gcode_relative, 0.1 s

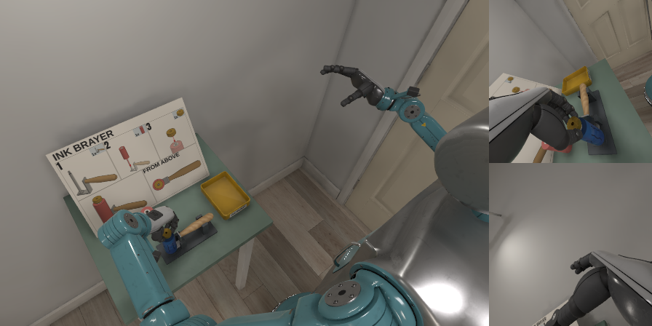R 465 -190 419, 30 95 4, 93 -30 19, 96, tips 15 -12 123, 21 106 124, 4 106 125. L 491 355 122, -1 1 -100, -45 89 1, 18, tips 15 -31 124, 24 -64 125, 5 -64 125. Base. Camera 77 450 976, 45 -40 -80, -60 -80 6

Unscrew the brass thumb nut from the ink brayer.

T2 G91 G1 X0.4 Y-1.1 Z0.0 A0.0 B0.0 C10.9 S3.3
T2 M100 (thumb) -0.1 6.2 4.1
T2 M100 (index) 0.3 -2.7 2.0
T2 M100 (middle) 0.3 -2.7 2.0
